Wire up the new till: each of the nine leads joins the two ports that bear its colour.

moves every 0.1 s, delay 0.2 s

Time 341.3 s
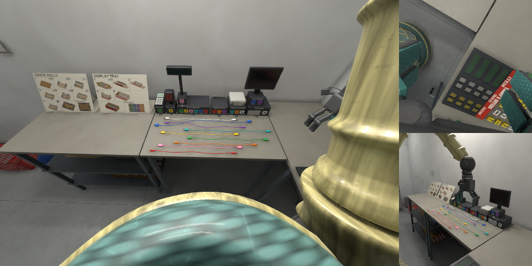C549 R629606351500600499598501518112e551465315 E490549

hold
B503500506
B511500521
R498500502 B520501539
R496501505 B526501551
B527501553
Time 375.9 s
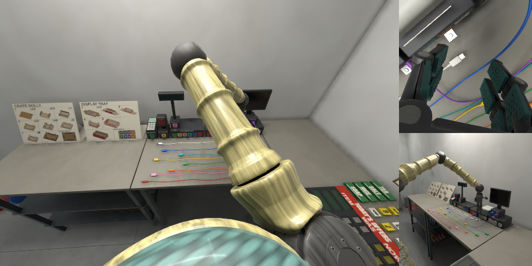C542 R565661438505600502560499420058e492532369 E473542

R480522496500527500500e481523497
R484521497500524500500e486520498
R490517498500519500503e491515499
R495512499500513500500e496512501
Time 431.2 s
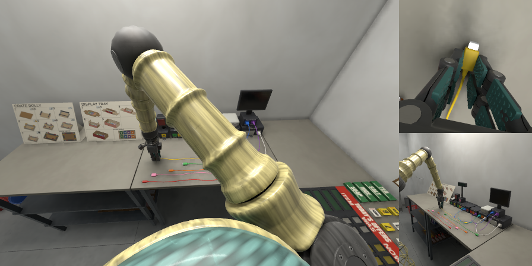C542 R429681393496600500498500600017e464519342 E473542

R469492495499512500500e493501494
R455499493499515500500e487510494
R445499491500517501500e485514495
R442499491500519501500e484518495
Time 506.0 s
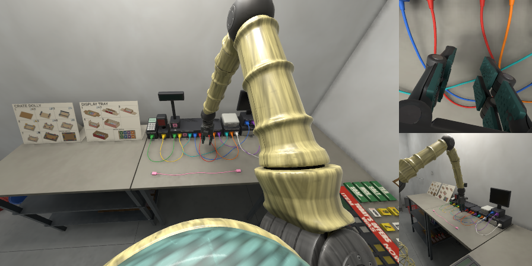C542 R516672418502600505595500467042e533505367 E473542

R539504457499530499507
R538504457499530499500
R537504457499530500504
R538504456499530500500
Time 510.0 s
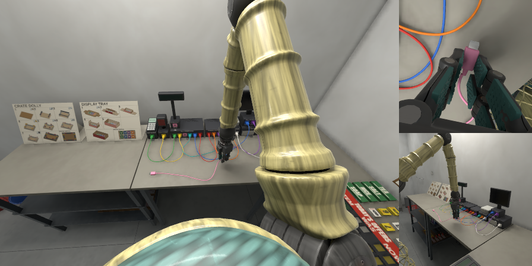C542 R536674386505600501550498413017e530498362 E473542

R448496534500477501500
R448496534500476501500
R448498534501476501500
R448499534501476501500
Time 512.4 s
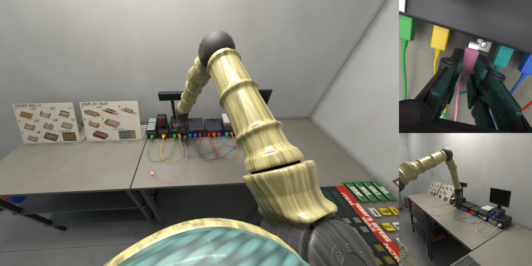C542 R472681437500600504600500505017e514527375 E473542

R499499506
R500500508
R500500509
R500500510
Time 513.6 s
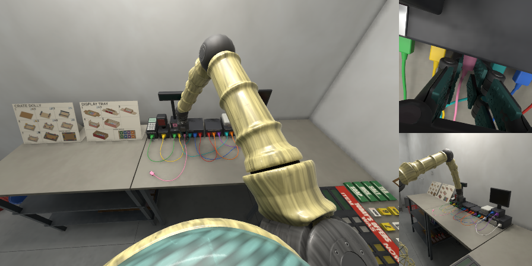C542 R472681440500600504600500505017e514528376 E473542

R500500498499500500510
hold
hold
hold
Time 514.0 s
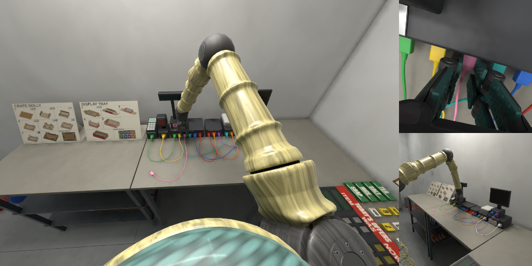C542 R472681440500600504600500505018e514528376 E473542

R500496495
R501489489
R501482482
R500478477500498500500
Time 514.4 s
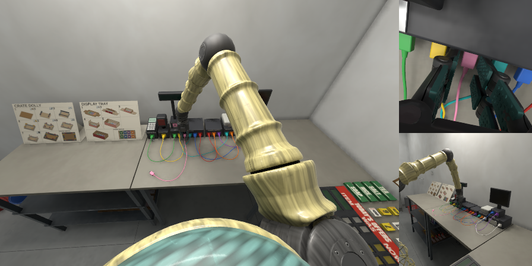C542 R472680438500600504600500505027e514525375 E473542

R494482473500495500506
R485491470500491500500e494483489
R477498463500486499507e488488490
R470500455500482499500e482488487
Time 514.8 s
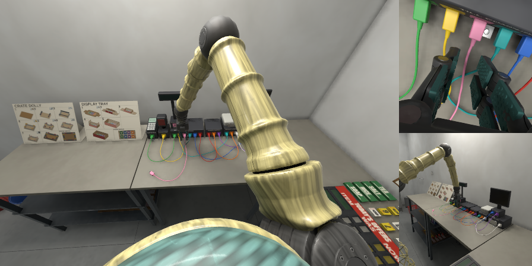C542 R471672428500600505599500511033e513515370 E473542

R467500449500480500508e478489485
R467500447499479500500
R466501447499479500507
R467503448500479500500
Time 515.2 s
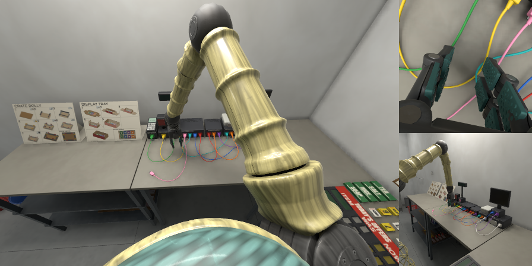C542 R460672411499600505594499534048e506512365 E473542

R466505447500479500505
R466505446499479500500
R468504450499481500500
R471504455499482501500
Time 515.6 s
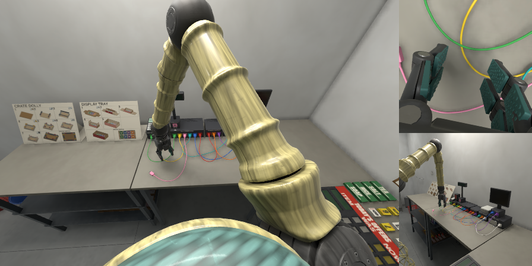C542 R443674385498600504576499565060e490508354 E473542

R477504464499485501500
R484504475500490500500e488503493
R491503486500495500500e493503497
R497502495
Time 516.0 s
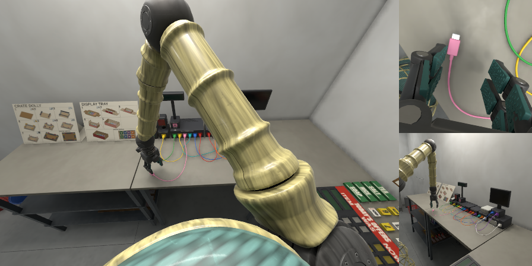C542 R432676367497600503557500582060e481508348 E473542

hold
R500500500
hold
R500504500500500500466
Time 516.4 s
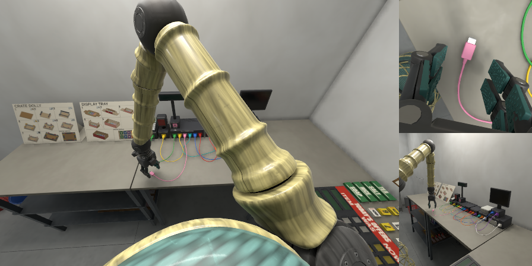C542 R430676364497600503555500584060e480509348 E473542

R500510500
R500517500500502500500
R500523500500503500500
R500522500
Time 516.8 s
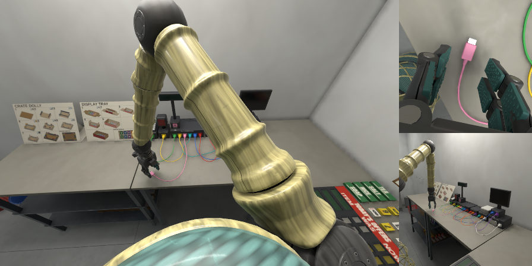C542 R430679364497600502555500584028e477512348 E473542

R500517500
R501510500
hold
R500501500
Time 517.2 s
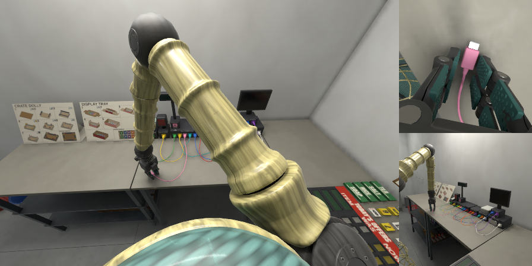C542 R430688364497600502557500582026e473518349 E473542

R500501500500500500474
hold
hold
hold
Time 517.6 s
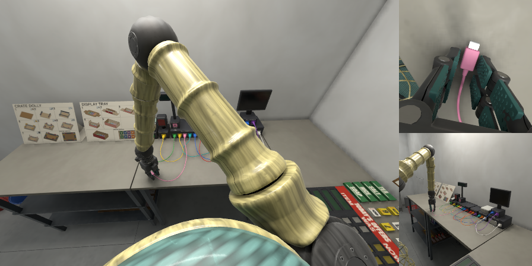C542 R430688364497600502557500582025e473518349 E473542

hold
hold
R500492500500501500500
R500482500500502500500
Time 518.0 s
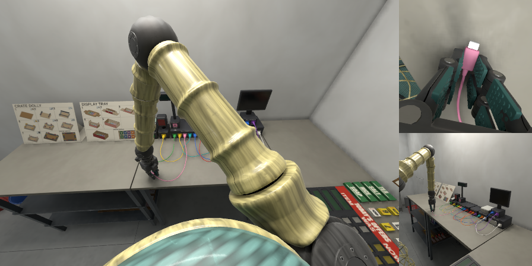C542 R430688364497600502557500582017e473518349 E473542

R500473500500505500500
R501469501500508500500
R504475511500509500500
R508483524500510500500
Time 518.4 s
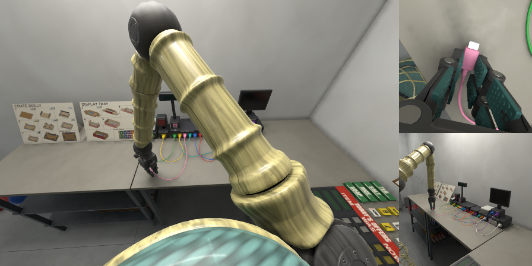C542 R431678365497600503563500578017e477509346 E473542

R513486537499512500500
R517485546500515500500
R519483550500516500500e530498518
R519482551500517500500e530499517
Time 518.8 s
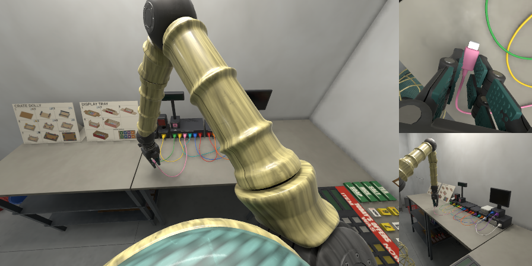C542 R435672377497600503574500567017e485507349 E473542

R518483552500517500500e526500514
R519483553501517500500e522501512
R519483552501517499500e520503512
R519483552501517499500e518504511
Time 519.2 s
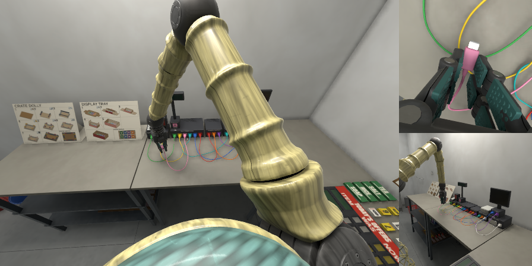C542 R443664400498600503589500546017e498506357 E473542

R519483552501517500500e516505510
R517485550501516500500e512507510
R514495545500515500500e506514512
R509507538500512500500
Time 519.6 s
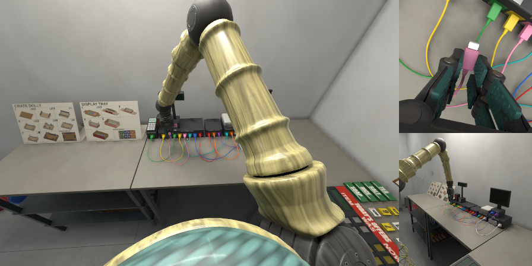C542 R451657423500600504598499521017e507508362 E473542

R504514526501507500500
R501514515501504500500
R500508505
hold
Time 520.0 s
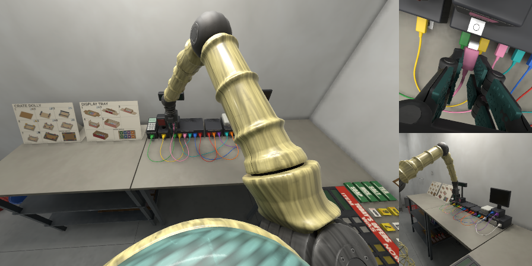C542 R455661438500600504600499505017e508517368 E473542

R499499499
hold
hold
hold
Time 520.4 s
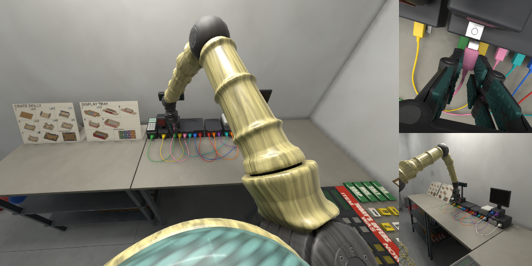C542 R455661438500600504600499505017e507518369 E473542

R500499504
R500499508
R499500510
R499500510
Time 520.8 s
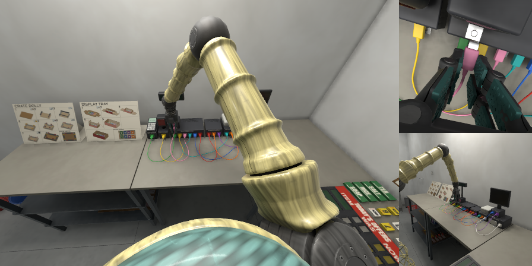C542 R455661439500600504600499505017e507518369 E473542

R499500507
R500499505
R500500505
R500500506
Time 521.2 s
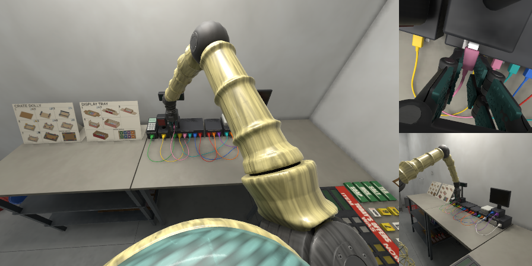C542 R455661443500600504600499505017e508521371 E473542

R499500508
R499500510
R499500511
R500500512
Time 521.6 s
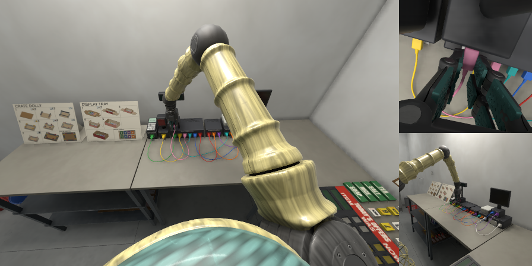C542 R454661445501600503600499505017e508523372 E473542

hold
R500500507
R500500502
R501500498
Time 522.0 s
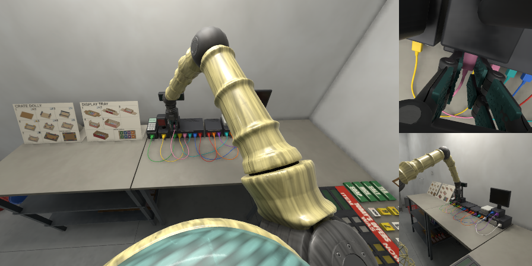C542 R454661446501600502600499505017e508524373 E473542

R501500497
hold
hold
R500500497500500500510
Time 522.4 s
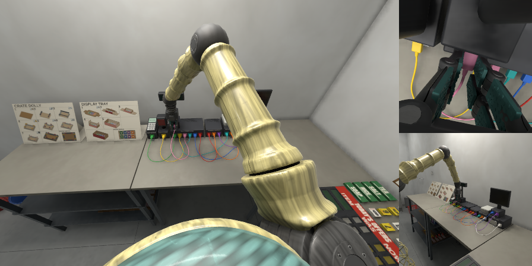C542 R455661445500600505600500505017e508522371 E473542

hold
hold
hold
R500496497
R500491491
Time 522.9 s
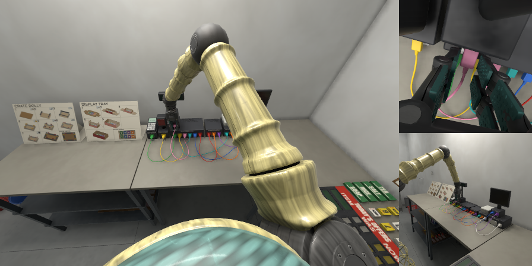C542 R454661445500600505600500505027e508522371 E473542

R501484483500500500503
R501478474
R501473466500500500522e505466480
R502472459e505462476
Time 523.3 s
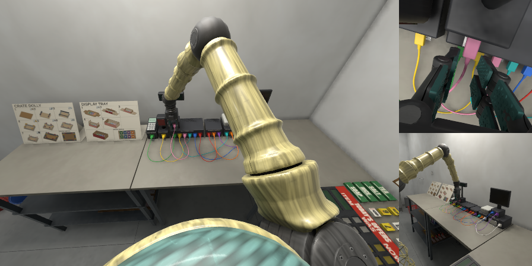C542 R455656440500600505600500505030e508513367 E473542

R503472454499500499532e504461473
R502473453e503463471
R501475455499500500516e503467472
R501478461e504472475
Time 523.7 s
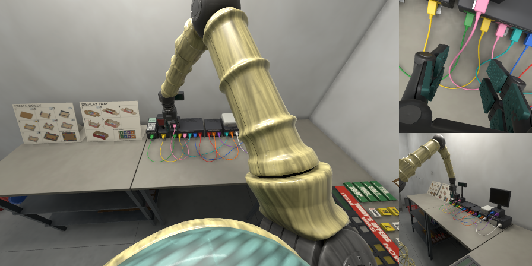C542 R456646424500600505600500505064e510501358 E473542

R502483470e504478480
R502489479e503486486
R500493488e502492492
R499497495e501497498
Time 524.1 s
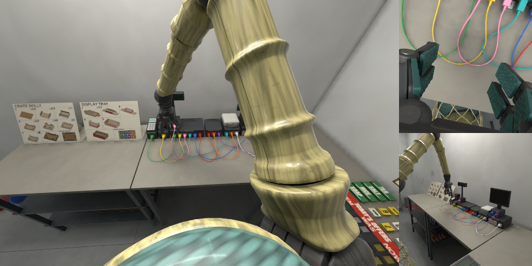C542 R457636407500600505600500505080e511488347 E473542

hold
hold
hold
hold
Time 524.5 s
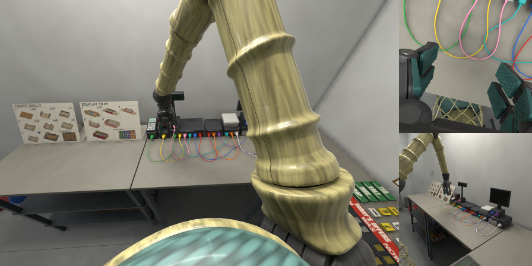C542 R457634404500600504600500505080e511486345 E473542

hold
hold
hold
hold
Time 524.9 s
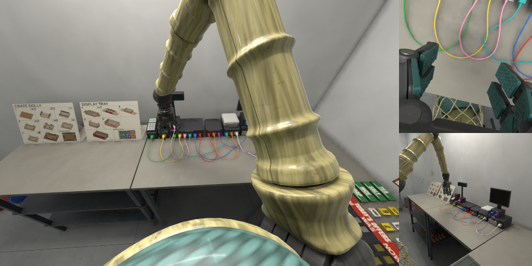C542 R457634404500600504600500505080e511486345 E473542

hold
hold
hold
hold
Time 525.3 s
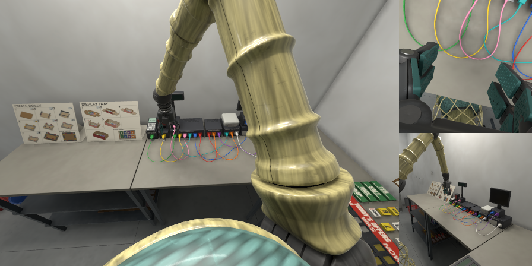C542 R457634404500600504600500505080e511486345 E473542

done
